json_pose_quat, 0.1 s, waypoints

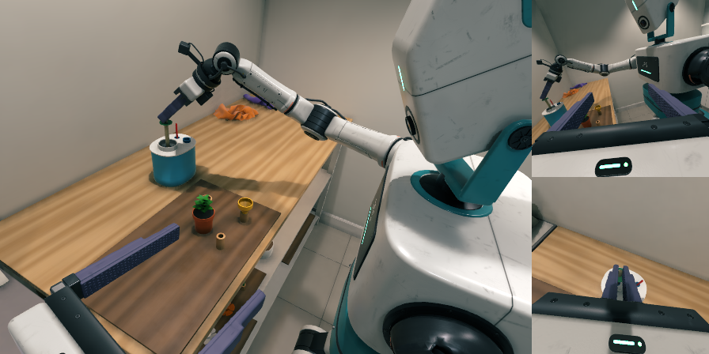R 747 -209 226, 67 16 -73, 22 -98 0, 10. L 312 212 302, -19 -98 -7, -98 20 -5, 128. Base. Camera 189 394 590, 29 -77 -57, -90 -42 12
{"right": {"position": [0.747, -0.209, 0.226], "rotation": [0.043, -0.923, -0.103, -0.367], "gripper": 0.010}, "left": {"position": [0.312, 0.212, 0.302], "rotation": [0.515, 0.449, -0.577, 0.447], "gripper": 0.128}, "base": [0.000, 0.000, 0.000]}

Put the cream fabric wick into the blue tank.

{"right": {"position": [0.747, -0.209, 0.172], "gripper": 0.000}}
